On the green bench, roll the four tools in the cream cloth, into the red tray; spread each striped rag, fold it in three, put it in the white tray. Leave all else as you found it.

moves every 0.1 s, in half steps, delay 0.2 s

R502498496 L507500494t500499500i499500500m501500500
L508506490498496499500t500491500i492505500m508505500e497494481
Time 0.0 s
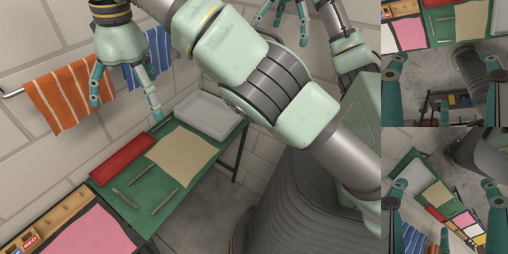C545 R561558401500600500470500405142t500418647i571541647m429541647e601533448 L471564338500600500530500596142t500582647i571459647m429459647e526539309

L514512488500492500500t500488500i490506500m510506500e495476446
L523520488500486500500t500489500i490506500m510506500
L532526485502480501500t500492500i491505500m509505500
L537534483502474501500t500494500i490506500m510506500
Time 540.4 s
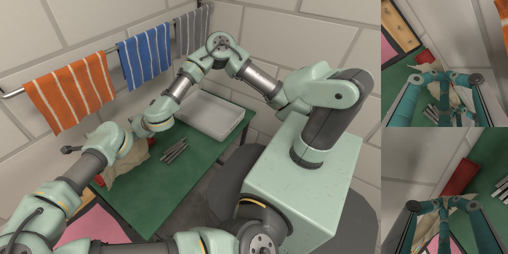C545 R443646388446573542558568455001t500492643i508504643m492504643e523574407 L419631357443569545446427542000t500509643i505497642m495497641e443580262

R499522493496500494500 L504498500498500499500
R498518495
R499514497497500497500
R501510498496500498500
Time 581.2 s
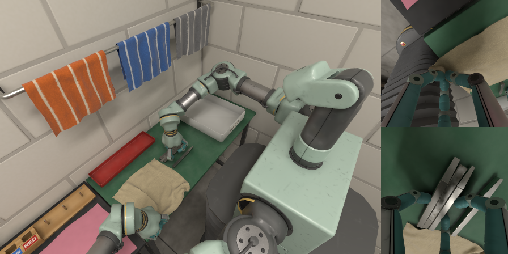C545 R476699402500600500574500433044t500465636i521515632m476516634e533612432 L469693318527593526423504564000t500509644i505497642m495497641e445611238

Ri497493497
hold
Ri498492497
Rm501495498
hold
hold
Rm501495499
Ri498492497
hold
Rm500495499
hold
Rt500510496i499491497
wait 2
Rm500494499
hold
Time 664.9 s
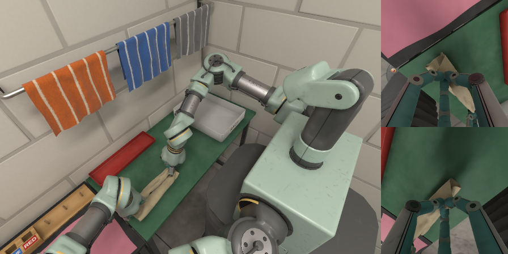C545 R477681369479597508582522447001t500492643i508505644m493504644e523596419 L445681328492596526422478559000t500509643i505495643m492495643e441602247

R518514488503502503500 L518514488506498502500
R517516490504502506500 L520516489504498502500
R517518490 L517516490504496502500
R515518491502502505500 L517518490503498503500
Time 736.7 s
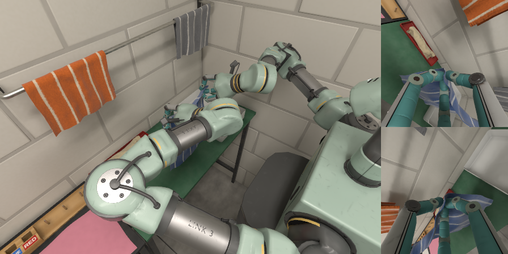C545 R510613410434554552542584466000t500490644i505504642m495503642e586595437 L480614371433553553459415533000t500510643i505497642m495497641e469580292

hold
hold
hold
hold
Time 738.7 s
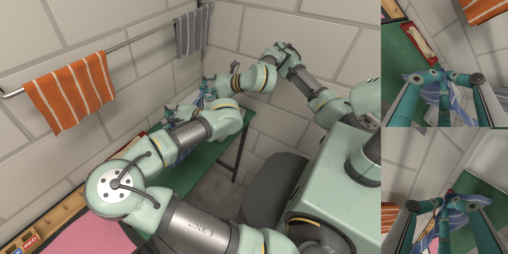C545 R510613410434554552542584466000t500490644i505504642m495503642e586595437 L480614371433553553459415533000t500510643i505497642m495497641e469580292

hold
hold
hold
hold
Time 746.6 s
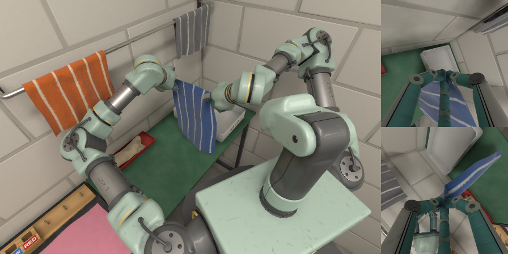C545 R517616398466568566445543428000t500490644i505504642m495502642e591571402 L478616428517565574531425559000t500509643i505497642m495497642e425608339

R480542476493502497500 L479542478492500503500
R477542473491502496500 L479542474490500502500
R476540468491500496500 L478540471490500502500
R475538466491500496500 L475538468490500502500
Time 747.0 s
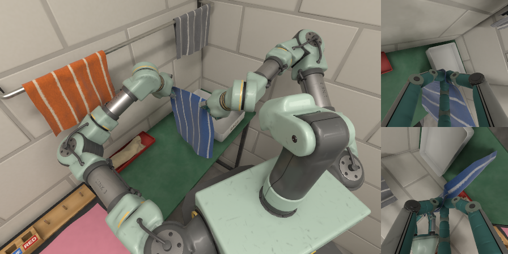C545 R513625394469572562445540426000t500490644i505504642m495502642e584572403 L474625424516569570532429563000t500509643i505497642m495497642e422612336

R474534463492500494500e446518503 L474536463490500502500
R472532462492500494500 L473534461490500502500
R471532460492500494500 L471532460490500502500
R471532460491500496500 L471530460490502502500
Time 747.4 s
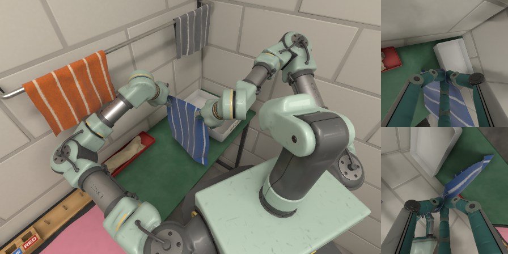C545 R509631388471576559447538424000t500490644i505504642m495502642e575574402 L470631419515573567533433566000t500509643i505497642m495497642e418614331

R470532457491500496500 L471530460488502502500
R470530457491500496500 L472530458488500502500
R470530457491500496500 L471530460488500503500
R471532460491500496500 L471532460490500504500
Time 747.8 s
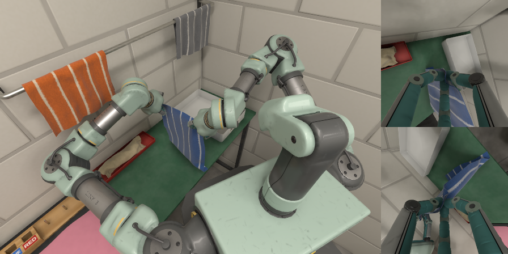C545 R504637381473579554448535422000t500490644i505504642m495502642e564575400 L465637412515577562534437570000t500509643i505497642m495497642e414616325

R473534461491500496500 L473534461490500502500
R474534463491500496500 L474536463490500502500
R474536463491500496500e452538495 L476534464490500502500
R475536466490500493500 L476536464490500502500
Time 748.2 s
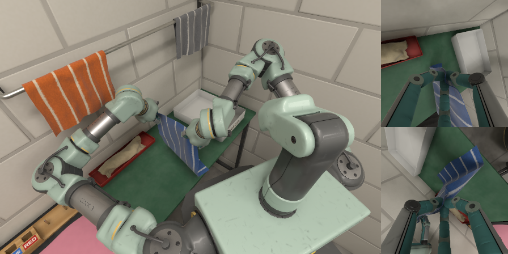C545 R498644374475583550448532421000t500490644i505504642m495502642e555577398 L459644405513581557535443574000t500509643i505497642m495497642e410617319

R475538466490500493500 L476536464490500502500
R477538467492500494500 L478538465490500502500
R476538464492500494500 L477538467490500502500t500477484
R478538465492500494500 L477540467490500502500
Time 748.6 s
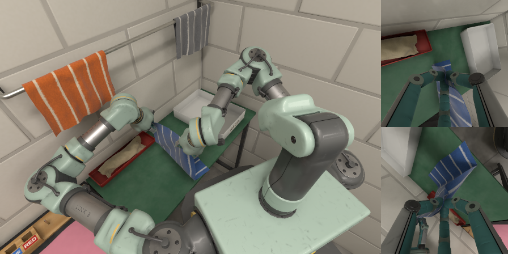C545 R494650369478587545449530419000t500490644i505504642m495502642e547583397 L455650399512584553535447577000t500510643i505497642m495497642e408620314

R477538467491500496500 L477540467490500502500
R477540467491500496500 L477538467492500503500
R477540467489500495500e466552492 L479538467492500503500
R477540467490500493500e466554492 L479540467490500502500
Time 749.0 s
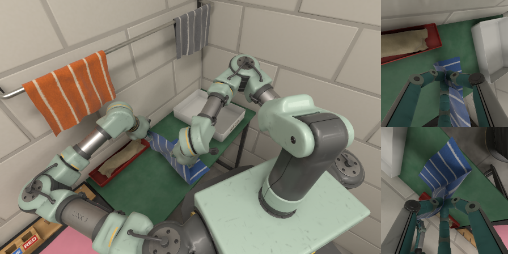C545 R489657363481589541450527418000t500490644i505504642m495502642e540588394 L450657394511587548536451580000t500510643i505497642m495497642e406622309

R477540467490500493500 L479540467490500502500
R476540468492500494500 L477540467490500502500
R476542468492500494500 L477540467490500502500
R477542467492500494500 L477540467490500502500
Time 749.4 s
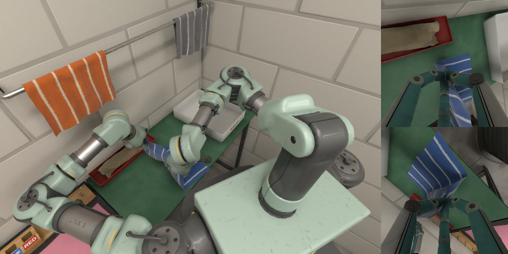C545 R485665357485592535451524416000t500490644i505504642m495502642e534596392 L446665388510590543537456582000t500510643i505497642m495497642e404625304

R476540468492500494500 L479540467490500502500
R478542469492500494500 L478540469491500501500
R478542469491500496500 L478542469491500501500
R481544468491500496500e478554484 L480544470491500501500
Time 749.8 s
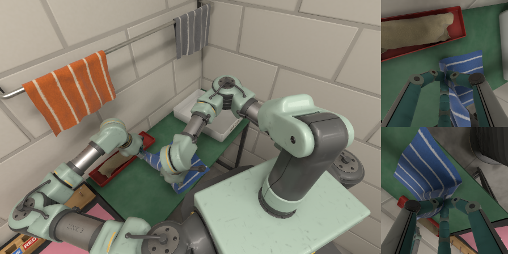C545 R480672352489594531452522415000t500490644i505504642m495502642e528603389 L442672382509592538537461584000t500510643i505497642m495497642e403627299

R480542470492502494500e478558484 L480544470491500501500
R480544470492502494500e478558480 L480544470491500501500e500512485
R478542471492500494500 L478542469490500502500e500520478
R478544469492500494500 L478542469490500502500e500520478
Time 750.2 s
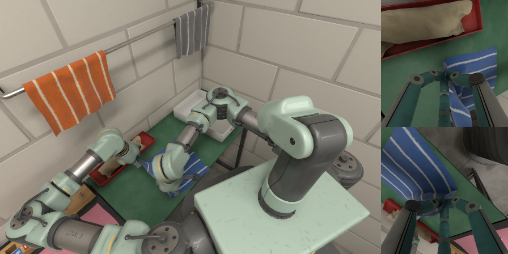C545 R476680347492596526452519414000t500490644i505504642m495502642e524612386 L438680377509594533537466586000t500510643i505497642m495497642e402630294

R478542469492500494500 L479542467491502501500e500520478
R477540467492500494500 L478540469491502501500
R477538467491500496500 L477538467491500501500
R477534467493500497500 L477532467493500501500
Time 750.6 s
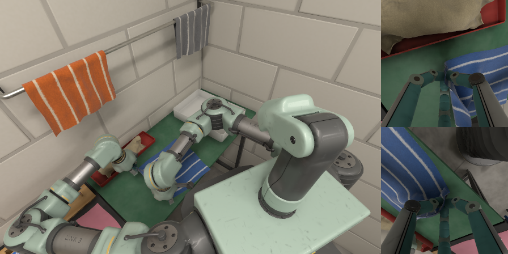C545 R472689341497598520453516413000t500490644i505504642m495502642e520620381 L433689371509596527538471588000t500510643i505497642m495497642e402633290

R480530470 L480528470
R483522473498500499500 L485522474
R487516479 L487514479
L493506486
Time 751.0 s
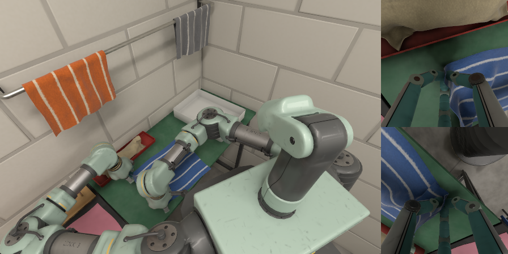C545 R468694336498598518453515413000t500490644i505504642m495502642e517625376 L429694367509596525538474589000t500510643i505497642m495497642e402634286

hold
hold
hold
hold
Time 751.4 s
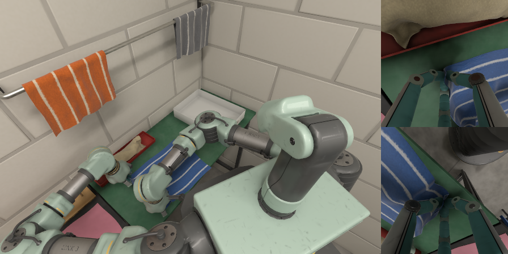C545 R467695335498598518453515413000t500490644i505504642m495502642e516626375 L428695365509596525538474589000t500510643i505497642m495497642e402634284

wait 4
R503498497497500501500
R502498494496502500500 L500498500
R500498489491502501500 L497498501499500502500
R499498487488504502500 L496498500
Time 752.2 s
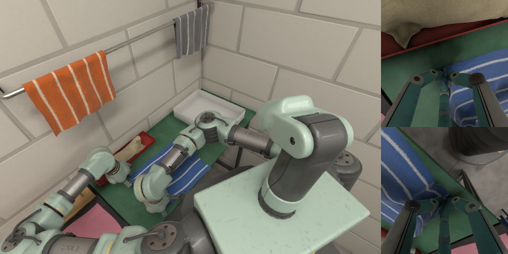C545 R467695335498599517453514413000t500490644i505504642m495502642e516627375 L428695365508596525538474589000t500510643i505497642m495497642e402634284

R498498484488504503500 L496498500
R498498484488504503500 L494496500
R498498484490502502500
R499498487490502502500 L496496498
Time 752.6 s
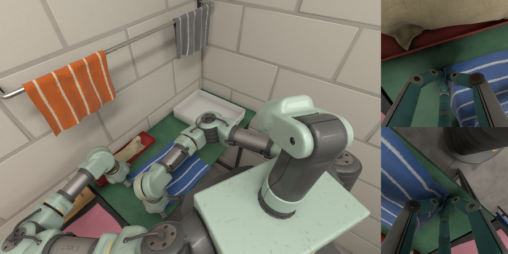C545 R466695332497599511451508413000t500490644i505504642m495502642e517629376 L427696365508597525538474589000t500510643i505497642m495497642e402634284

Lm527516475
hold
hold
hold
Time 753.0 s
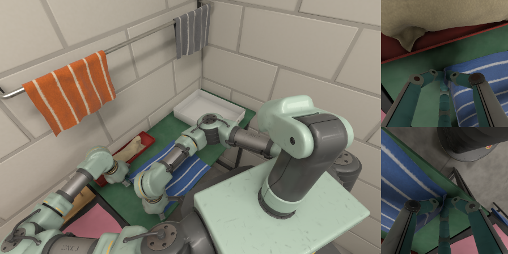C545 R466696330496600506450503414000t500490644i505504642m495502642e518630376 L426695365508597525538474589000t500509643i505497642m495497642e402634284

Rt500522485i476485478m524487479 Lt500480487i476514479m524514479
Rt500507494i491494492m509496492 Lt500494496i491505493m509505493
Rt500489501i511506502m488507503 Lt500512502i511493503m489494503
Rt500483503i519511505m481512505 Lt500518504i519489505m481489505
Rt500482504i522512506m478514506 Lt500519503i522487505m478487505
Rt500489502i514508503m486508503 Lt500511502i514492503m486492503
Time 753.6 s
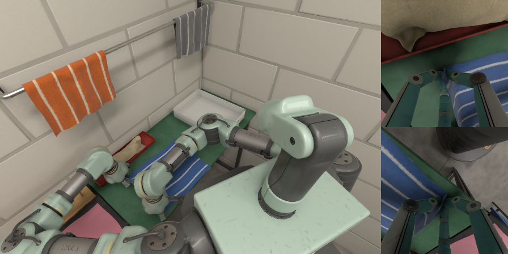C545 R466696330496600505450503414023t500478646i516509645m484509645e518630376 L426695365508597525538474589023t500522646i516491645m484491645e402634284

Rt500497500i505503501m495503501 Lt500503501i505497501m495497501
Lt500499500
Rt500498500i502501500m498501500 Lt500502500i502499500m496497501
R502496496 L499494497m495497501
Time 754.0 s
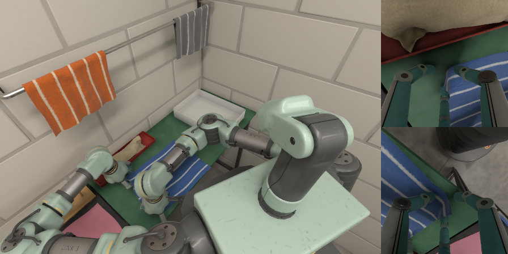C545 R466696330496600505450503414042t500471646i525515647m475514647e518630376 L426695365508597525538474589040t500529647i525486647m476486646e402634284

R500490496t500496500i504502500m496502500 L498488495t500505500i504498500m493495501
R499482493 L496480494t500503500m493496501
R499470493i502501500 L497470492m496498500
R499462493 L497460492m500501500
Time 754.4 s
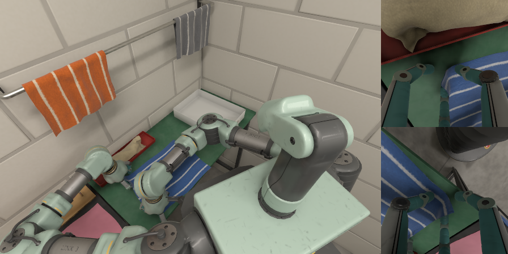C545 R465694330496600505450503414049t500468647i528516647m472516647e517629376 L425694365508597524538474589051t500533647i528484647m470482647e401633283

R500458496 L497456492m502501500
R502460496e494480498 L498460495
R503468499 L502468496
hold
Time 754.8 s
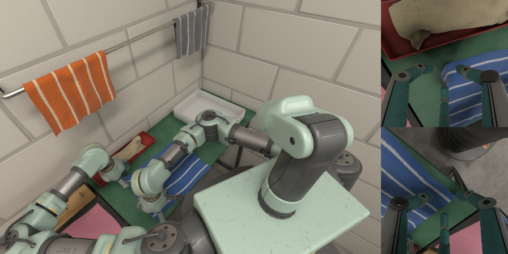C545 R465688329496600506450503414050t500467647i529516647m471516647e516624376 L424688364508597525538474589051t500533647i529484647m471483647e400630282

hold
hold
hold
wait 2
L504496502
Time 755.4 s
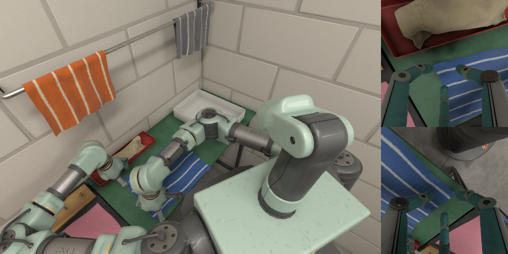C545 R465686329496600506450503414050t500467647i529516647m471516647e516623376 L424686363508597525538474589050t500533647i529484647m471483647e400629282

hold
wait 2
R508496506 L508496506498494499500
R514494513 L516494513496488498500
R524492525498500499500 L527492524494478498500
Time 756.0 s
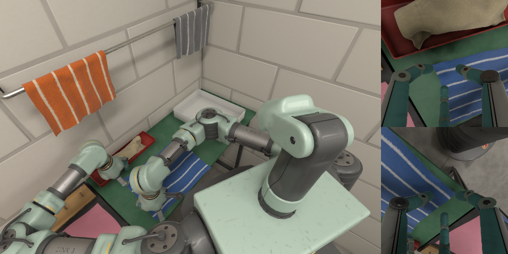C545 R465686329496600506450503414050t500467647i529517647m471516647e516623376 L425686364508597524537475589050t500533647i529484647m471483647e400629282

R532490533 L532492531494472498500
R540490543 L542492539493464497500
R544490545499498497500 L545492543491462496500
R545490547497498497500 L549492544491458496500
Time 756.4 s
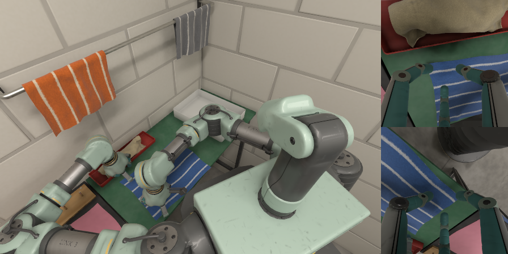C545 R470685334496600505450502414050t500467647i529517647m471516647e521622382 L429685369506597522523477595050t500533647i529484647m471483647e401629290

R545490547 L548492546491458496500
R546492550496500498500e552506546 L548492546491458496500
R547494548e550508541 L550494547492458494500
R547496548497500497500e556510543 L547494548492458494500
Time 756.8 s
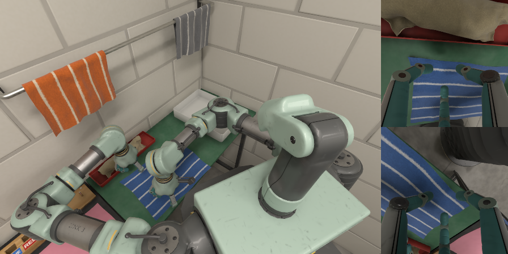C545 R477684343498600503451502413050t500467647i529517647m471516647e529621389 L437684377504598518498482598050t500533647i529484647m471483647e405628303

R547496548e552506537 L549496549492458494500
R547496548497500497500 L549496549491458496500
R547496548 L549496549491458496500
R547498548498498499500 L549496549491458496500
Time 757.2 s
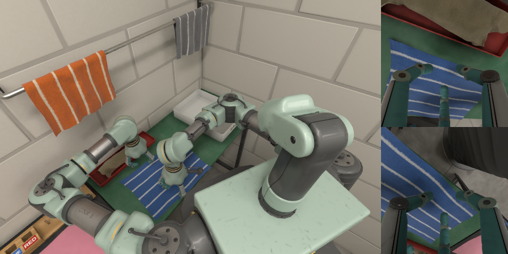C545 R485684351499600501451501413050t500467647i529517647m471516647e538622396 L445684385503599513473488596050t500533647i529484647m471483647e410626316

R547498548 L547498548490458498500
R545500547499500502500 L547498548489458500500
R546502545500500504500 L549502549489458500500
R546506545500500506500e572528526 L548504551488458502500
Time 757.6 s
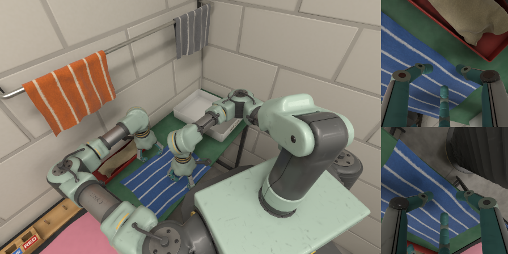C545 R493684360499600500451500413050t500467647i529517647m471516647e549623402 L453684394502600507450495586050t500533647i529484647m471483647e417624328

R548508546500500506500 L548508551488458502500
R548512546500500506500 L548510551488458502500
R548514546500500506500 L548512551488458502500
R549516544500500506500 L548514551488460502500
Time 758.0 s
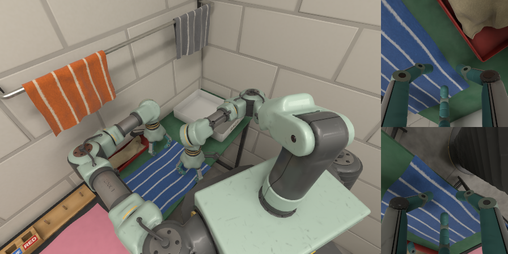C545 R500685368496600500451498413050t500467647i529517647m471516647e561626406 L461686402501600501430500571050t500533647i529484647m471483647e427621340

R547516544501500507500 L548516551488460502500
R544516540 L545516547490462502500
R538514538500500504500 L541516541490464502500
R531512530500500504500 L532512533493472501500
